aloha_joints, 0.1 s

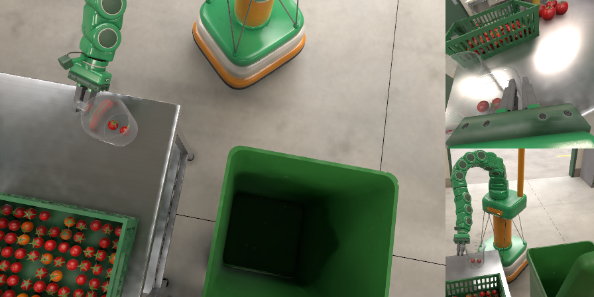R joints -27 14 30 28 -27 -9 146, 792 223 79, 75 44 -49, 47 -88 -6, 14. Camera 630 661 983, -10 -14 -98, -82 57 0
[-0.471, 0.241, 0.531, 0.483, -0.469, -0.155, 2.545, 0.15]

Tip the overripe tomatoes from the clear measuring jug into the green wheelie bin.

[-0.474, 0.241, 0.531, 0.482, -0.470, -0.155, 2.546, 0.00]
